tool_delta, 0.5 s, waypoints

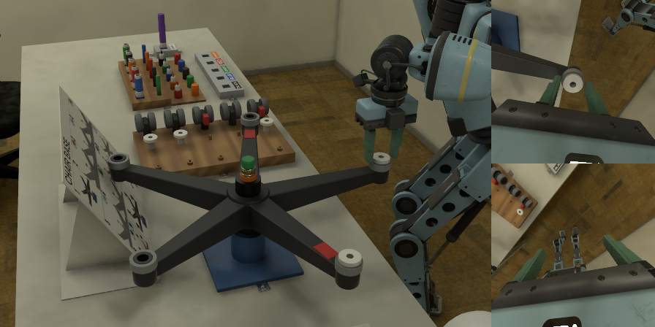R 222 349 1790, 0 100 0, 24 0 97, 110. L 276 634 1090, 1 100 -1, 96 0 29, 46. Base. Camera 803, 0 52 86, 100 0 0

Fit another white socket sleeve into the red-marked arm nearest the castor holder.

R500500501500500500500 L579482489500500500507 B500500500
